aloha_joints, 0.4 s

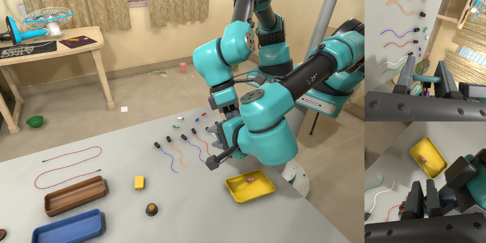R joints -23 60 58 14 59 -113, 746 98 188, -2 53 -85, 78 54 32, 9. L joints -3 68 38 39 83 -10, 801 79 159, -13 -84 -52, -4 -52 85, 33. Camera 1196 366 573, -54 -59 -60, -73 68 -1
[-0.048, 1.181, 0.666, 0.672, 1.451, -0.176, 0.35, -0.402, 1.055, 1.014, 0.238, 1.023, -1.970, 0.09]

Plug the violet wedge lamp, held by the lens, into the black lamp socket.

[-0.046, 1.179, 0.666, 0.672, 1.462, -0.178, 0.00, -0.391, 1.062, 1.002, 0.228, 1.033, -1.975, 0.00]
